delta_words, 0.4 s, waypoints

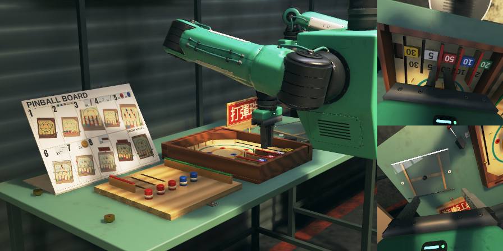R 401 270 2030, 0 100 0, -86 0 -51, 110. L 249 465 1645, 0 100 0, -68 0 -73, 18. Base. Camera 519, -1 23 97, 100 2 0

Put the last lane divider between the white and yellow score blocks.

R right 0 L left 73 up 13 near 36 tipaway 0 open 3
